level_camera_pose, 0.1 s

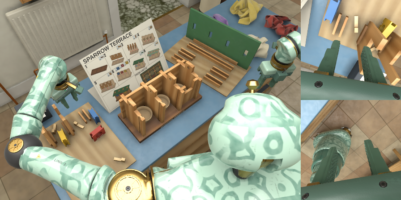R 457 741 564, 0 100 1, 99 0 13, 44. L -326 800 521, 1 100 0, -64 0 -77, 36. Base. Camera 1005, 0 83 55, 100 0 0
R614685391500600501599500513044 L419700380501600500436500423036 B500500500

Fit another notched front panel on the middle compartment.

L408702378500600500428500431036
